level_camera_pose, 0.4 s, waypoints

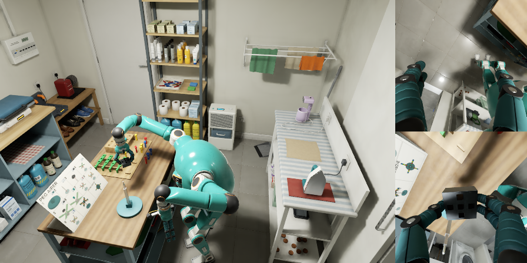R -497 1120 1244, 1 100 1, 88 -1 47, 53, tips 0 -36 145, 12 34 147, -12 34 147. L -164 1071 722, 0 100 0, -35 0 94, 126, tips 0 75 145, 12 -74 147, -12 -74 147. Base. Camera 2201, -1 58 81, 100 2 0
R376780561501600501588499547053t500500500i500500500m500500500 L459768430500600500465500594126t500500500i500500500m500500500 B500500500

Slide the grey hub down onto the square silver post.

R380769527501600501597499525038t500512498i500490498m500492499
